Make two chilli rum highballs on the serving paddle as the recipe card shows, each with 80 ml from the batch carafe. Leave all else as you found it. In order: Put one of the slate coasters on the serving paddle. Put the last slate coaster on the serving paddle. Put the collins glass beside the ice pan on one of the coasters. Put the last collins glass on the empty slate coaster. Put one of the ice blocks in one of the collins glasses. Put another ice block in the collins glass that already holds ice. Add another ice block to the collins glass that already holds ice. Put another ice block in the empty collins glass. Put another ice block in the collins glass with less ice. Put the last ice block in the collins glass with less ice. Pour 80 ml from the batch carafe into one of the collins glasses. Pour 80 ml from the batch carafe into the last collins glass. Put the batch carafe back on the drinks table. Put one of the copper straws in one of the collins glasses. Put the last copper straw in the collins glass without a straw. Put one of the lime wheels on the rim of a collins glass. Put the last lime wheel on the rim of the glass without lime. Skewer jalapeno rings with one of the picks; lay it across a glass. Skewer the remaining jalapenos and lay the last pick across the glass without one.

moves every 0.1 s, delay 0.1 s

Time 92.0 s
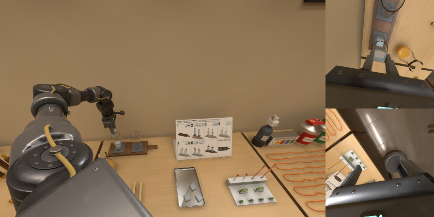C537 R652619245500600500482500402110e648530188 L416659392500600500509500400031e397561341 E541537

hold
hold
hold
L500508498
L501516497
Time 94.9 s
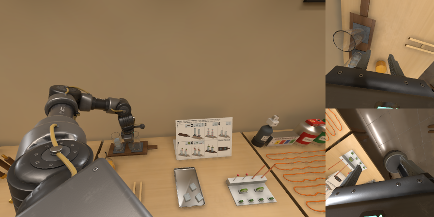C537 R652619245500600500482500402110e648530188 L451666369500600500513501401050e406565347 E541537

L545508470499494500500
L545510468499493500500
L545510469500494500500
L545511469500494499500
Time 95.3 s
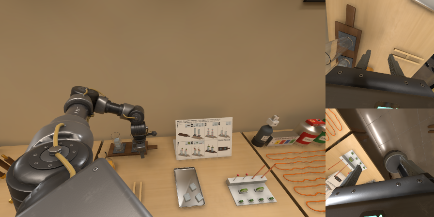C537 R652619245500600500482500402110e648530188 L472670355500600500523500403050e419571354 E541537

L544510470500495499500
L544511469500496500500
L544511469500497500500
L544512469500497500500e555518501
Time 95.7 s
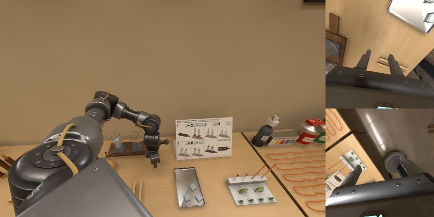C537 R652619245500600500482500402110e648530188 L491674342500600500530500405050e439579358 E541537

L543513470500498500500e555517497
L544513470
L544514469
L543515469
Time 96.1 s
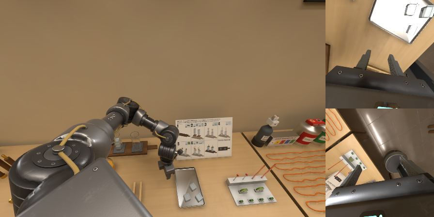C537 R652619245500600500482500402110e648530188 L509680330500600500533500405050e461587358 E541537

L541517470
L538518471
L534518475
L526517480
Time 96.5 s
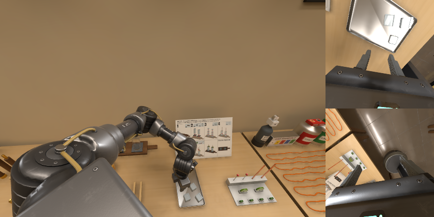C537 R652619245500600500482500402110e648530188 L525686319500600500533500405050e481595351 E541537

L519516485
L512512490
L507509494
L503504498
